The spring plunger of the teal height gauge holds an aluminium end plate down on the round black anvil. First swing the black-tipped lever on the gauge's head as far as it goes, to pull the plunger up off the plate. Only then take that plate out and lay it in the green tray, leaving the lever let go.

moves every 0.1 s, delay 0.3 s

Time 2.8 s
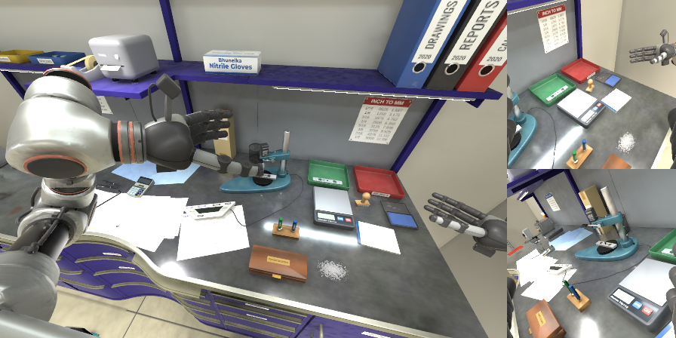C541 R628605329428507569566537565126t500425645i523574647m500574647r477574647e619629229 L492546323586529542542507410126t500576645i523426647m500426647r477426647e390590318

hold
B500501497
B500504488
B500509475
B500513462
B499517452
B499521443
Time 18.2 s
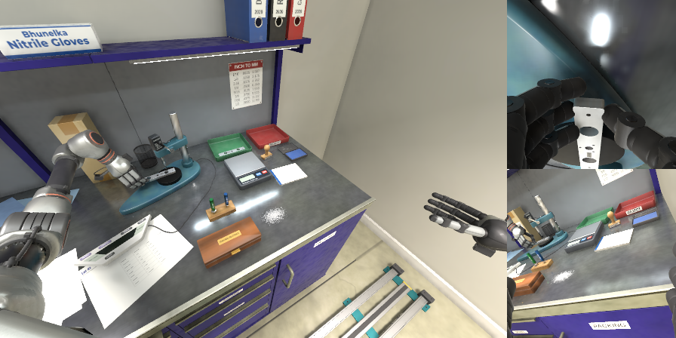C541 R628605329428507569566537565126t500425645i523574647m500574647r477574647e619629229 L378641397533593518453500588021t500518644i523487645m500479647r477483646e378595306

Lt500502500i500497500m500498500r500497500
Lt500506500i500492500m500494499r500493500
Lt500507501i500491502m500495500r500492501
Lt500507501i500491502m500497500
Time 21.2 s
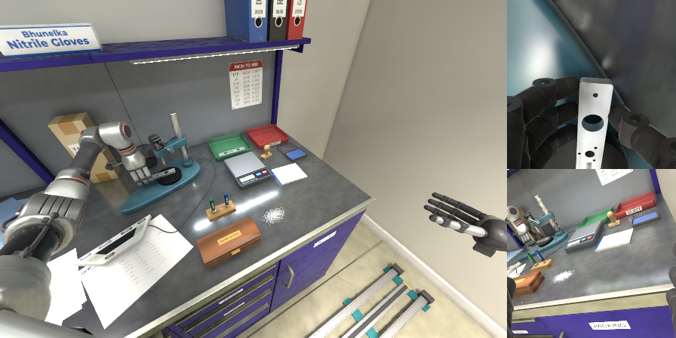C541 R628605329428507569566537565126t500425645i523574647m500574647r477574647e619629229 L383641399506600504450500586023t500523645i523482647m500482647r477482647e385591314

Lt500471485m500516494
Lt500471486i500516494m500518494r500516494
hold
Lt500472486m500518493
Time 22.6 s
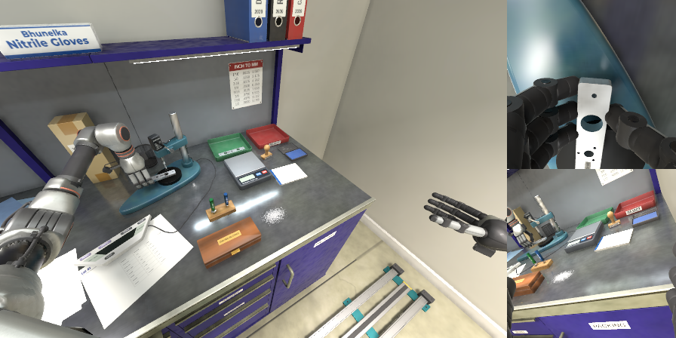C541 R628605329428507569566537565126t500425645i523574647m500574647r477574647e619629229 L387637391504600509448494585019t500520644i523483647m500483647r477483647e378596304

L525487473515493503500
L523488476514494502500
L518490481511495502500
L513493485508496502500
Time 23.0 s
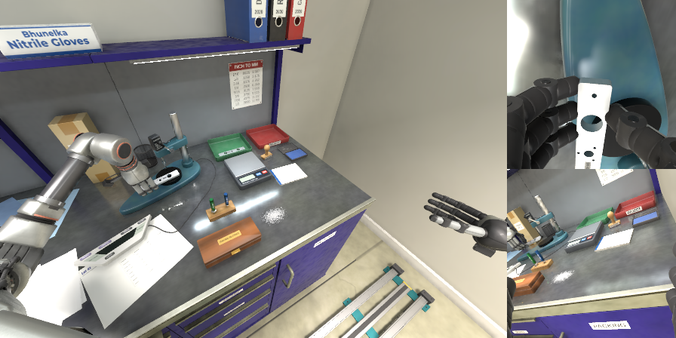C541 R628605329428507569566537565126t500425645i523574647m500574647r477574647e619629229 L398631379495595532441472575019t500520644i523483647m500483647r477483647e368601288

L507496492504498501500
hold
hold
hold
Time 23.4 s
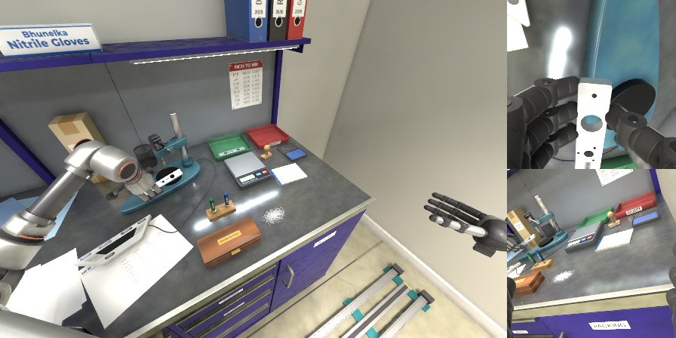C541 R628605329428507569566537565126t500425645i523574647m500574647r477574647e619629229 L406626370488587547436457564019t500520644i523483647m500483647r477483647e365603280

hold
B504496494
B510488484
B518478472
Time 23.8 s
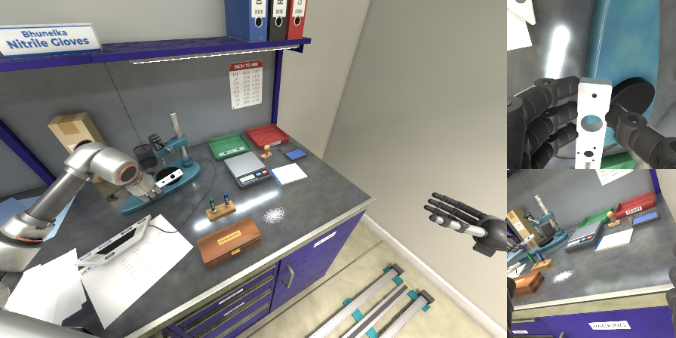C541 R628605329428507569566537565126t500425645i523574647m500574647r477574647e619629229 L406626369488587548436456563019t500520644i523483647m500483647r477483647e365603279

B526471462
B532465453
B538460445
L501499499501500500500 B544458440
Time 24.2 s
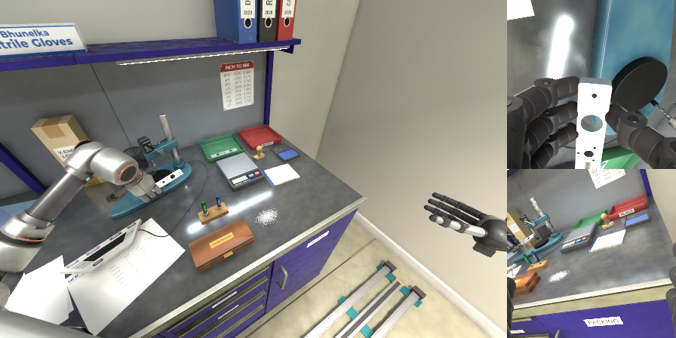C541 R628604329428507569567536565126t500425645i523574647m500574647r477574647e621630230 L407626370489587548436457563019t500520644i523483647m500483647r477483647e366603280

B548458437
L501500501 B551459436
Lt500472487i500516493r500517493 B552463437
B550468441
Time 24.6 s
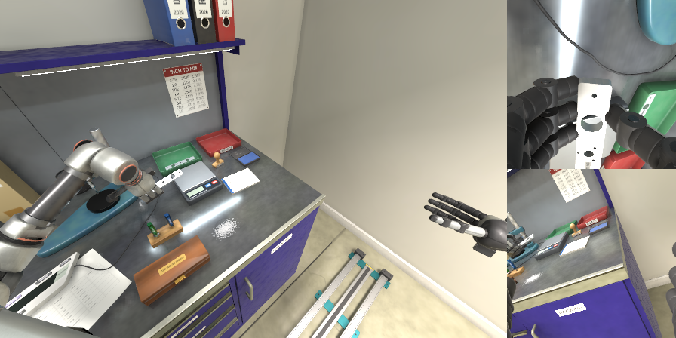C541 R628605329428507569566536565126t500425645i523574647m500574647r477574647e619629229 L406626370488587548436456563019t500520644i523483647m500483647r477483647e365603280

B546473447
B540479454
B533484463
B524489473
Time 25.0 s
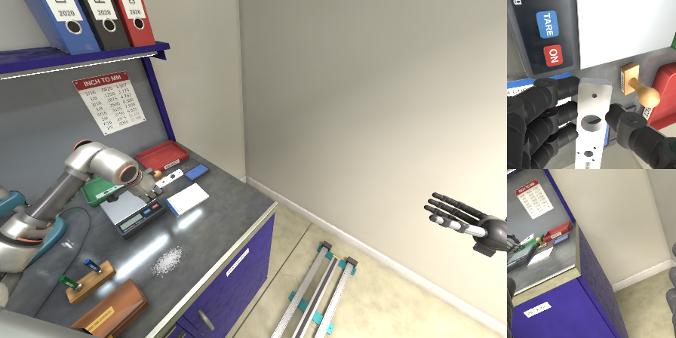C541 R627606329428507569566537565126t500425645i523574647m500574647r477574647e618629228 L406626369488587548436456563019t500520644i523483646m500483647r477483647e364603278

B514495485
hold
hold
hold
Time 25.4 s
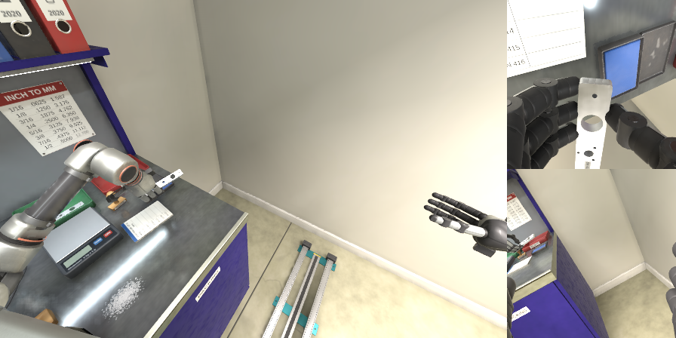C541 R627606329428507569566537565126t500425645i523574647m500574647r477574647e618629228 L406626369488587548436456563019t500520644i523483646m500483647r477483647e364603278

hold
hold
hold
hold
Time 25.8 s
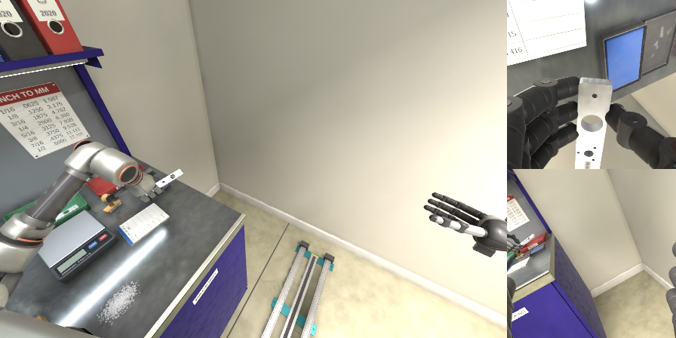C541 R628605329428507569566536565126t500425645i523574647m500574647r477574647e620630230 L406626370488587549436456563019t500520644i523483646m500483647r477483647e365603280

hold
hold
hold
L487500499499499500500
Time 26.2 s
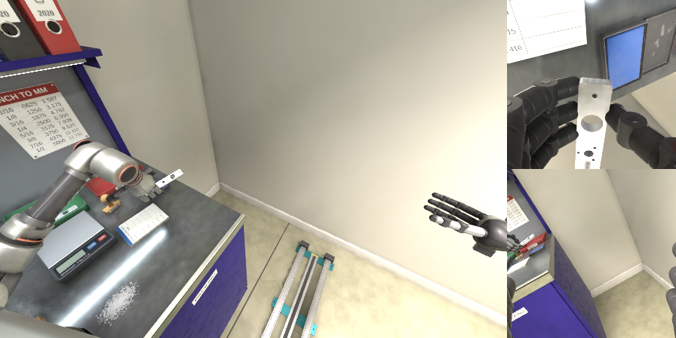C541 R628605329428507569566537565126t500425645i523574647m500574647r477574647e619629229 L406626369488587548436456563019t500520644i523483646m500483647r477483647e364603279

L472501497498498500500
L461501495498497500500
L456501494497497500500
L452500494497497500500e486487479
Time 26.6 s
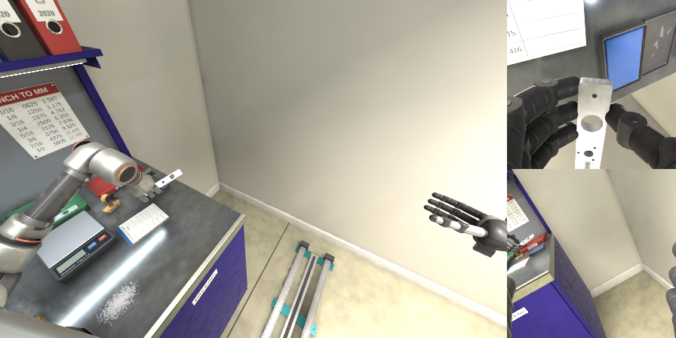C541 R628605329428507569566537565126t500425645i523574647m500574647r477574647e618629229 L404626369488587548436456563019t500520644i523483646m500483647r477483647e363602278

L450500494497497500500e489490480
L450501493496496500500
L450501493496496500500
L449501494497496500500
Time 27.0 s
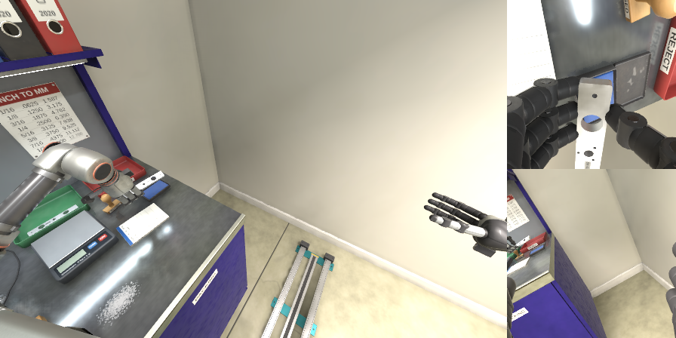C541 R628605329428507569566537565126t500425645i523574647m500574647r477574647e619629229 L385627367486589544433459562019t500520644i523483646m500483647r477483647e357596270

L449501494497496500500
L450501494496496501500
L450501494496496501500
L449501494497496501500
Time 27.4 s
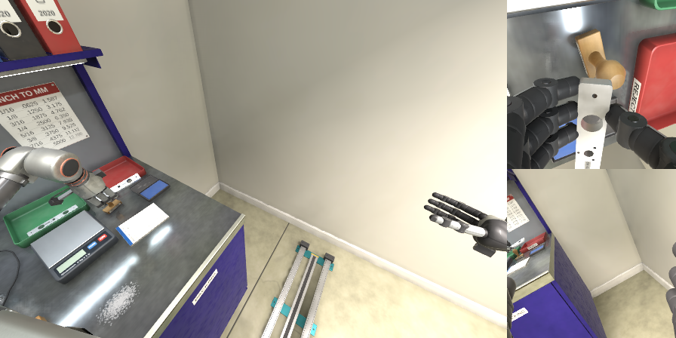C541 R628605329428507569566537565126t500425645i523574647m500574647r477574647e619629229 L363627364485591538430463561019t500520644i523483646m500483647r477483647e354592263

L450502494497496500500
L450501494496496500500
L449501494496496501500i500516494r500518492
L449501494497496501500e498490509
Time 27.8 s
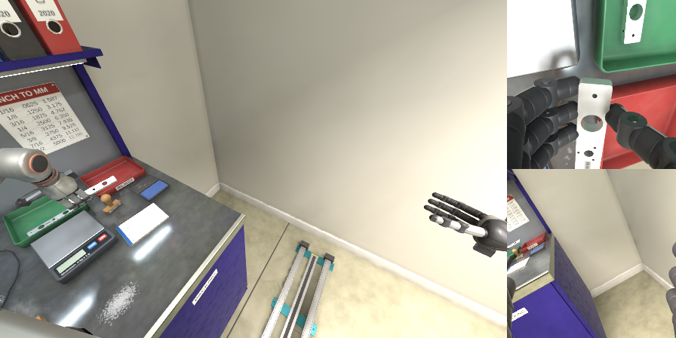C541 R628605329428507569566537565126t500425645i523574647m500574647r477574647e619629229 L341628361483593532426466559019t500520644i523483646m500483647r477483647e352589261

L450501494497496501500e499490513
L451502494496496501500
L452503495496497501500
L458506495497497501500
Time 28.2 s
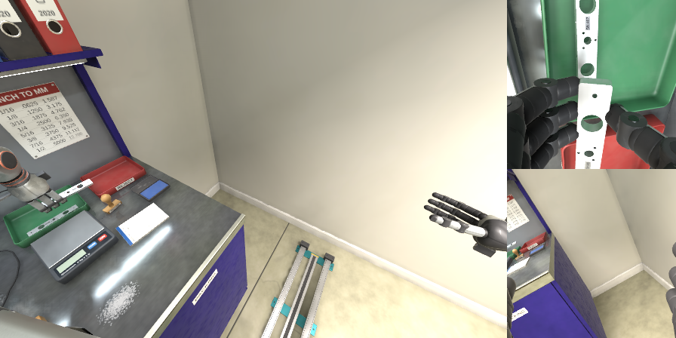C541 R628605329428507569566537565126t500425645i523574647m500574647r477574647e619629229 L318628359482595526423470556019t500520644i523483646m500483647r477483646e350584264

L466509496498497501500
L474510498498497501500
L482509499498498501500
L491505500499499501500
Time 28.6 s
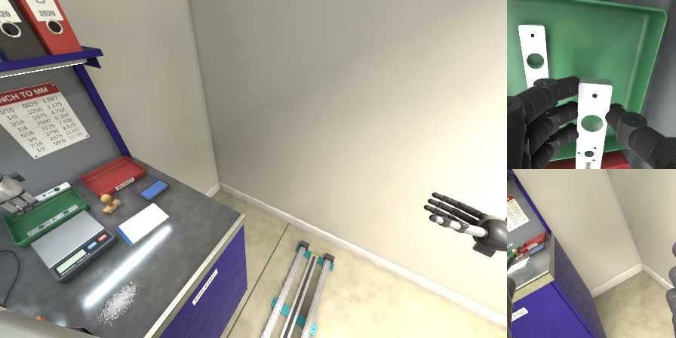C541 R628605329428507569566537565126t500425645i523574647m500574647r477574647e619629229 L298631356481596519420473554019t500520644i523483646m500483647r477483646e351578272

hold
hold
hold
L499508502
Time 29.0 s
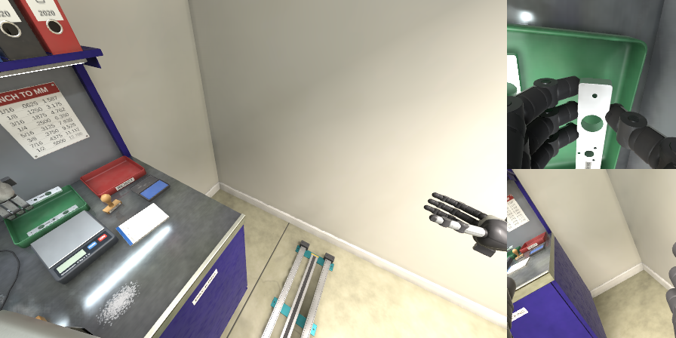C541 R628605329428507569566537565126t500425645i523574647m500574647r477574647e619629229 L290634355480597516419474553019t500520644i523483646m500483647r477483646e353576280

L499517504
L499521504
L499519502
L500515501
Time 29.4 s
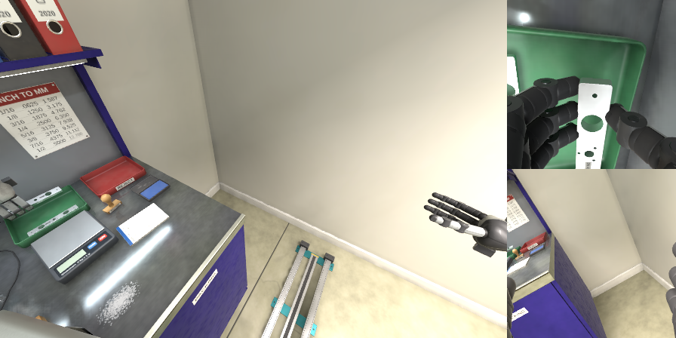C541 R628605329428507569566537565126t500425645i523574647m500574647r477574647e619629229 L289636355480597516419474552019t500520644i523483646m500483647r477483646e353577281

L500512500
L500509500
L500507500
hold
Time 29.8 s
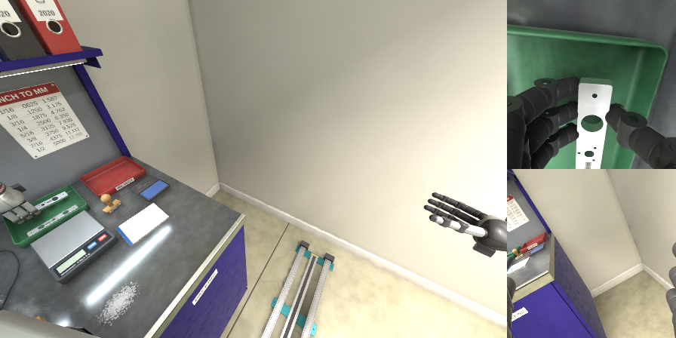C541 R628605329428507569566537565126t500425645i523574647m500574647r477574647e619629229 L289644356480597516419474553019t500520644i523483646m500483647r477483646e355579284

L500501500
hold
hold
Lt500485494i500508497m500509497r500509496
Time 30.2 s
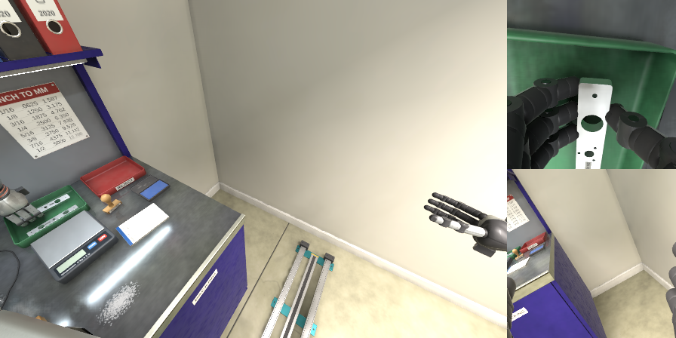C541 R628605329428507569566537565126t500425645i523574647m500574647r477574647e619629229 L289647356480597516419474552019t500520644i523483646m500483647r477483646e356580285

Lt500501500i500501500m500501500r500501500
Li500499500m500499500r500499500
Lt500501500i500498500m500498500r500498500
Lt500501500i500497500m500498500r500498500
Lt500502500i500497500m500497500r500497500
Lt500506500i500494500m500493500r500494500
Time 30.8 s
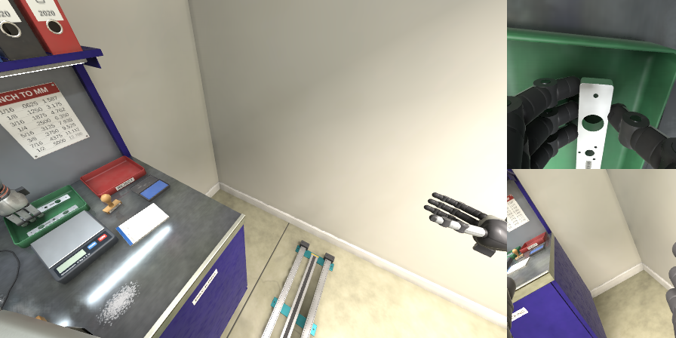C541 R628605329428507569566537565126t500425645i523574647m500574647r477574647e619629229 L289647356480597516419474552022t500523645i523482646m500483647r477482647e356580285

Lt500504500
hold
Lr500498500
L500494500
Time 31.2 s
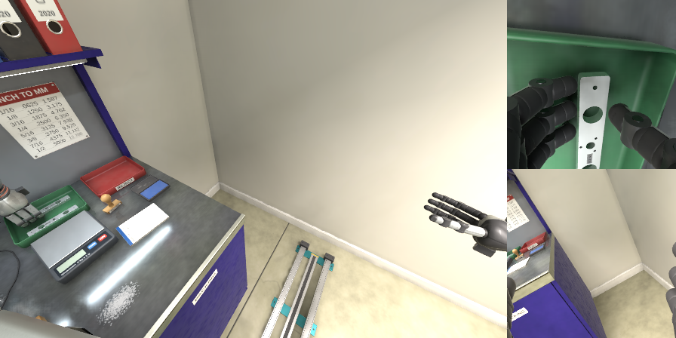C541 R628605329428507569566537565126t500425645i523574647m500574647r477574647e619629229 L289647356480597516419474552028t500525645i523479647m500479647r477479647e356580285

L502484499500500501500
L504475496501500502500
L509471493502501503500m500500499e488500467
L514472491503501503500e489504464
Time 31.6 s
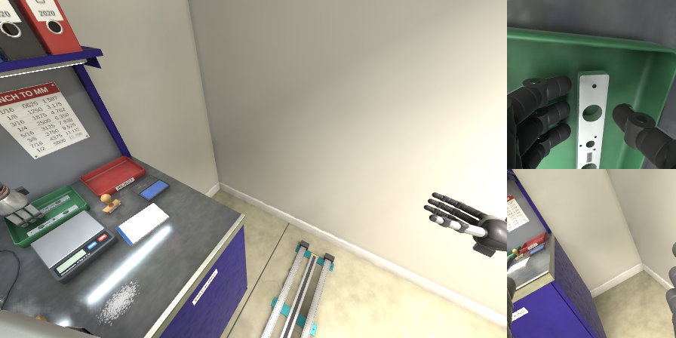C541 R628605329428507569566537565126t500425645i523574647m500574647r477574647e619629229 L289646356480597516419474552035t500527645i523475647m500474647r477475647e356580285

L519477488504500504500e492511462
L522482485504500505500e496517461
L521483483504500505500
L524483481504500506500
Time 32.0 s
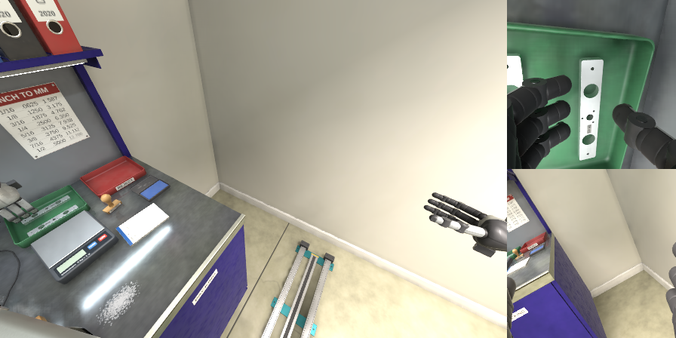C541 R628605329428507569566537565126t500425645i523574647m500574647r477574647e619629229 L293635354475595519421469552035t500527645i523475647m500474646r477475647e351580272

L527482480505500507500e502514463
L524484482505500506500
L519488485503499505500
L510494492
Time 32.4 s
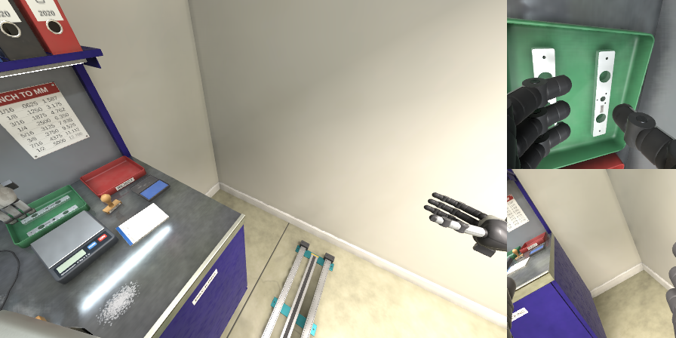C541 R628605329428507569566537565126t500425645i523574647m500574647r477574647e619629229 L302627347467591525424459550035t500527645i523475647m500474646r477475647e350587255

L503498498500500500500
L500501500
hold
hold
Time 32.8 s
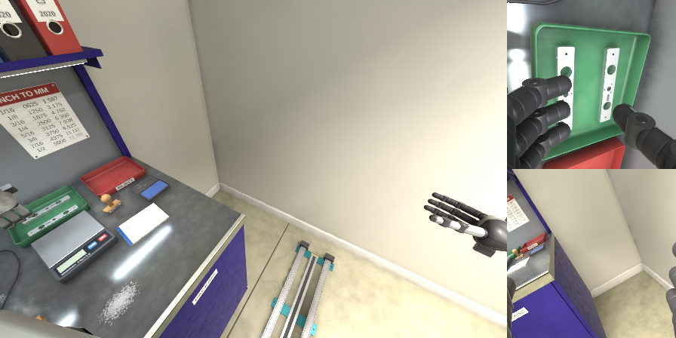C541 R628605329428507569566537565126t500425645i523574647m500574647r477574647e619629230 L310621341460587530427450547035t500527645i523475647m500474646r477475647e351591245

hold
hold
hold
hold
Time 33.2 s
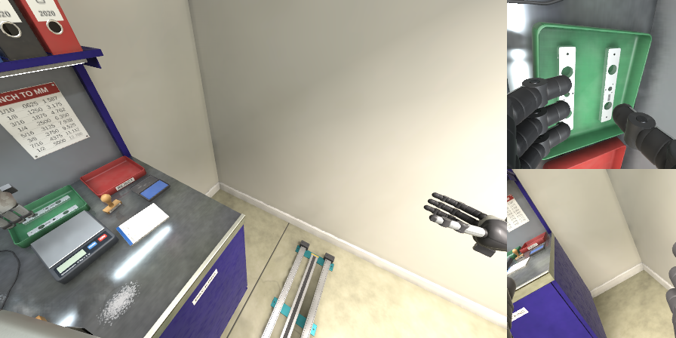C541 R628605329428507569566537565126t500425645i523574647m500574647r477574647e619629229 L310621341460587530427451547035t500527645i523475647m500474646r477475647e352591245

hold
hold
hold
hold
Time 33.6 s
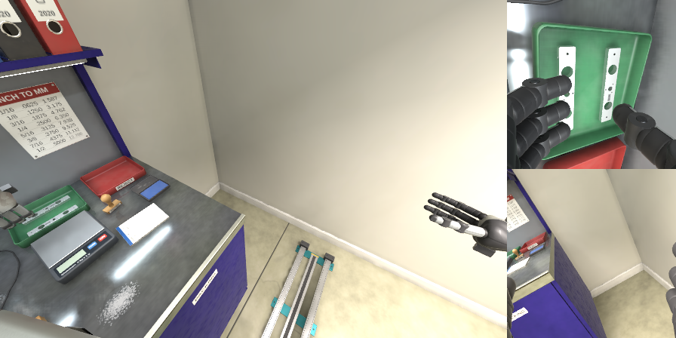C541 R628605329428507569566537565126t500425645i523574647m500574647r477574647e619629229 L310621341460587529427451547035t500527645i523475647m500474646r477475647e352591245

hold
hold
hold
hold
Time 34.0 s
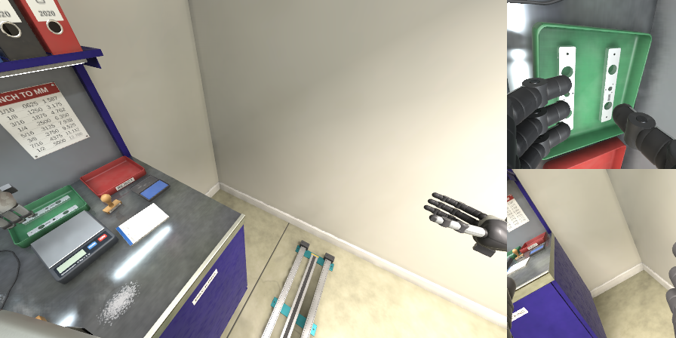C541 R628605329428507569566537565126t500425645i523574647m500574647r477574647e619629229 L310621341460587529427451547035t500527645i523475647m500474646r477475647e351591245

done
